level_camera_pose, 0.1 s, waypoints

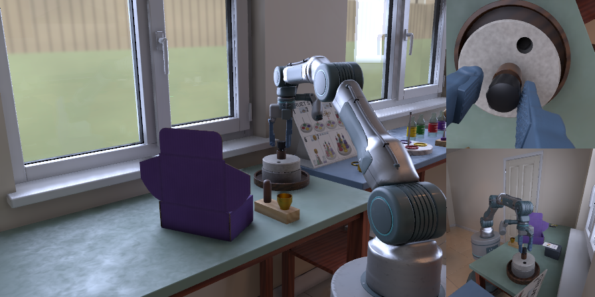R 221 365 1514, -1 100 0, 99 1 -13, 39. Base. Camera 516, -1 24 97, 100 3 0
R555591628499600500599501487039 B500500500

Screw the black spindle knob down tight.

R555591629500600501600500502025
